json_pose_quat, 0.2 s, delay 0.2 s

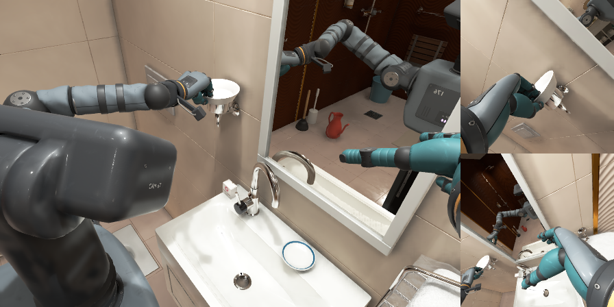R 386 -136 1437, 25 85 -46, 95 -32 -7, 96, tips 15 -12 123, 21 106 124, 4 106 125, -13 107 122, -28 104 102. L 520 429 1231, 52 36 -78, -78 -16 -60, 0, tips 16 -41 124, 22 -54 126, 3 -55 126, -12 -59 121, -27 -49 110. Camera 74 -224 1627, 51 61 -60, 78 -63 3
{"right": {"position": [0.386, -0.136, 1.437], "rotation": [0.328, -0.704, -0.484, -0.404], "gripper": 0.096, "thumb": [0.015, -0.012, 0.123], "index": [0.021, 0.106, 0.124], "middle": [0.004, 0.106, 0.125], "ring": [-0.013, 0.107, 0.122], "little": [-0.028, 0.104, 0.102]}, "left": {"position": [0.520, 0.429, 1.231], "rotation": [0.318, -0.755, 0.564, -0.105], "gripper": 0.000, "thumb": [0.016, -0.041, 0.124], "index": [0.022, -0.054, 0.126], "middle": [0.003, -0.055, 0.126], "ring": [-0.012, -0.059, 0.121], "little": [-0.027, -0.049, 0.110]}}

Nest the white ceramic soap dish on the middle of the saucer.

{"right": {"position": [0.384, -0.135, 1.438], "rotation": [0.328, -0.703, -0.484, -0.405]}, "left": {"position": [0.516, 0.429, 1.250], "rotation": [0.404, -0.725, 0.543, -0.123], "thumb": [0.020, -0.075, 0.104], "index": [0.019, -0.030, 0.114], "middle": [0.005, -0.042, 0.119], "ring": [-0.012, -0.055, 0.120]}}
